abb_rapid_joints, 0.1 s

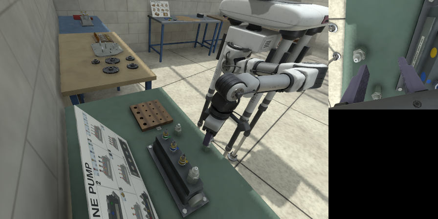R joints -82 107 87 101 73 90 54, 675 249 155, 0 0 -100, 96 29 0, 49. Torso joints 584. Base. Camera 1063 439 596, -49 -60 -64, -81 58 8
MoveAbsJ [-81.7,107.1,87.3,100.5,72.6,89.6,53.8], vmax, fine, tool0;
g_MoveTo 48.8;
Set_torso [583.6];
Set_base [0.0,0.0,0.0];

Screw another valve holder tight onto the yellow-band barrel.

MoveAbsJ [-84.1,107.7,87.8,105.0,72.3,87.7,43.1], vmax, fine, tool0;
